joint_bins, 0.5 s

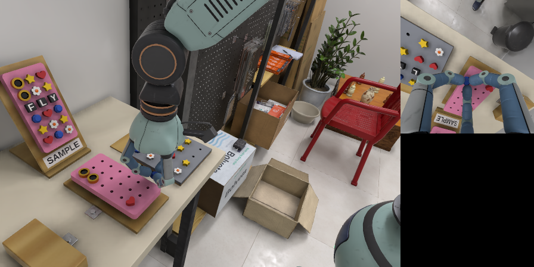R joints -39 31 103 -7 40 -63, 373 312 58, 0 0 -100, -30 96 0, 11, tips 0 -14 132, 11 6 132, -12 7 132. Torso joints 277. Base. Camera 71 549 464, 52 -60 -60, -67 -73 15

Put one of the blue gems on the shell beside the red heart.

116 136 116 127 133 141 0 128 128 128 128 128 128 128 128 128 128 128 128 128
